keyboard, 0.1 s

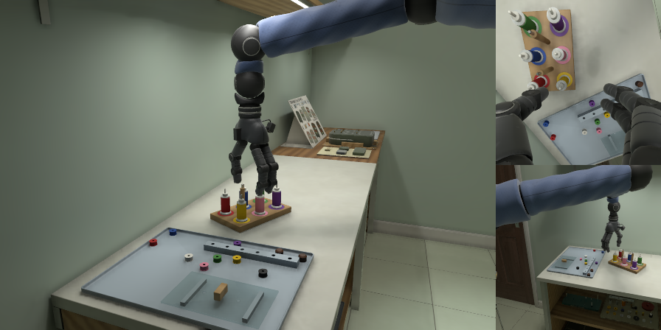R 7 303 954, 1 100 0, 60 -1 -80, 96, tips 0 -65 177, 15 54 178, -15 53 178. Base. Camera 450, 0 26 97, 100 1 0

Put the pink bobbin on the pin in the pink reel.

> a11 f4 s19 q2 x18 thumb 0 3 0 index 0 -3 0 middle 0 -3 0
